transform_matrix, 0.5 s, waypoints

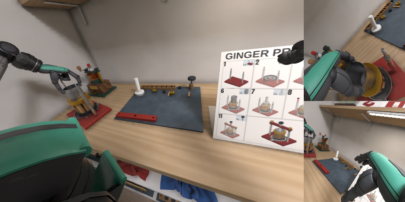R 375 1 272, -4 64 -77, 49 68 54, 96, tips 15 -12 123, 21 106 124, 4 106 125, -13 107 122, -28 104 102. L 181 727 191, 0 1 -100, -98 -20 0, 67, tips 15 -5 125, 24 -87 126, 6 -87 126, -10 -43 56, -22 -42 51. Base. Head 46 26. Camera 170 66 365, 51 64 -57, 70 -70 -17
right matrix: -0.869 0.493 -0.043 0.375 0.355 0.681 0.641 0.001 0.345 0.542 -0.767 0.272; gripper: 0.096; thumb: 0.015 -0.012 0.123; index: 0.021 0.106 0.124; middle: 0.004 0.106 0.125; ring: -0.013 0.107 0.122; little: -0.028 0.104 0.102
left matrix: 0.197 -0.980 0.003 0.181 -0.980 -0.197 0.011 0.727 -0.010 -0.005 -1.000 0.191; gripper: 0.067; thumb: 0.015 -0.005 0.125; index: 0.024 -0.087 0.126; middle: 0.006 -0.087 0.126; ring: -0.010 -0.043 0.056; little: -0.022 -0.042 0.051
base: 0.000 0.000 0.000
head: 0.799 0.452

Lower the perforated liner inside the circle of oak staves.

right matrix: -0.869 0.493 -0.042 0.374 0.355 0.681 0.641 0.001 0.345 0.542 -0.767 0.272
left matrix: 0.197 -0.980 0.005 0.181 -0.980 -0.197 0.014 0.727 -0.013 -0.008 -1.000 0.154; gripper: 0.052; thumb: 0.016 -0.026 0.124; index: 0.023 -0.077 0.125; middle: 0.006 -0.076 0.124; ring: -0.011 -0.042 0.056
head: 0.797 0.450
